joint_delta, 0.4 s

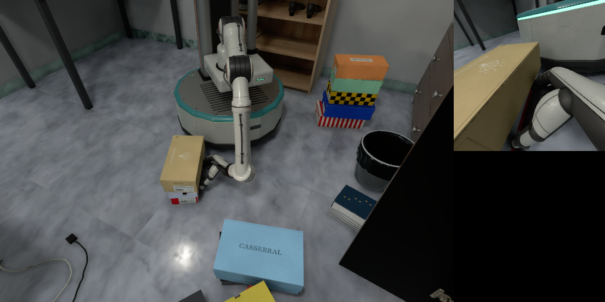R joints 15 88 67 -60 91 -165, 423 -293 49, -22 -67 -71, -95 31 0, 130, tips 21 -9 176, 30 142 178, 6 142 178, -18 143 173, -39 143 148. Torso joints 6. Base. Camera 1297 -438 1060, -68 22 -70, 32 95 -2

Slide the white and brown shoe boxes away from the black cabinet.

R500500499500501498501t500500501i499500500m500500500r500500500l500500500 B496485500
